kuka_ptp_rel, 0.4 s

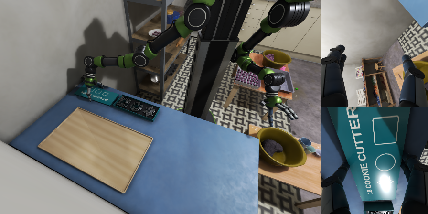R joints 97 43 42 39 -76 99, 72 -866 816, 0 0 -100, -93 38 0, 117, tips 0 -67 146, 12 67 147, -12 67 147. L joints 10 -35 140 1 -73 -1, 421 273 941, 94 14 -32, -31 -5 -95, 126, tips 0 75 145, 12 -74 147, -12 -74 147. Torso joints 614. Base. Camera 869 -416 1612, -64 3 -77, 2 100 1

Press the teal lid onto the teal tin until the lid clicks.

R: PTP_REL {A1 -0.01, A2 -0.68, A3 3.21, A4 -0.36, A5 -1.95, A6 1.65}
R: GRIP(100.2)
R: SET_thumb({thumb_x 0.0, thumb_y 15.3, thumb_z 0.2})
R: SET_index({index_x 0.0, index_y -12.6, index_z 1.0})
R: SET_middle({middle_x 0.0, middle_y -12.7, middle_z 0.9})
